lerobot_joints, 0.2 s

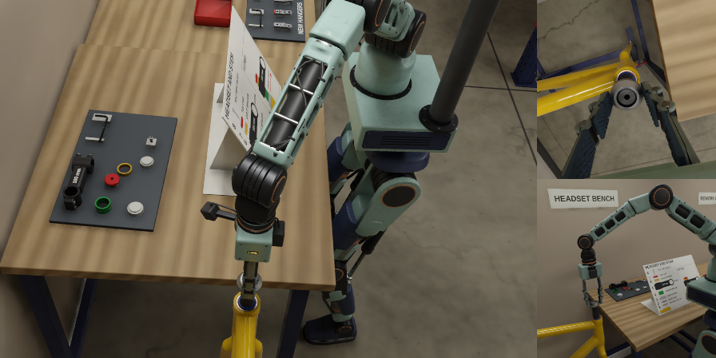R joints -56 47 2 74 -2 58 64, 354 509 174, 0 0 -100, -9 -100 0, 48. Torso joints 436. Base. Camera 427 1128 1167, -9 -65 -75, -100 5 8
{"j1.pos": -56.5, "j2.pos": 47.4, "j3.pos": 1.8, "j4.pos": 74.4, "j5.pos": -1.5, "j6.pos": 58.3, "j7.pos": 63.7, "grip.pos": 34, "t1.pos": 436.2, "forward.pos": 0.0, "left.pos": 0.0, "turn_left.pos": 0.0}

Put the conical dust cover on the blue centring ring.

{"j1.pos": -56.5, "j2.pos": 49.7, "j3.pos": 1.7, "j4.pos": 75.1, "j5.pos": -1.6, "j6.pos": 55.2, "j7.pos": 63.7, "grip.pos": 28, "t1.pos": 436.2, "forward.pos": 0.0, "left.pos": 0.0, "turn_left.pos": 0.0}
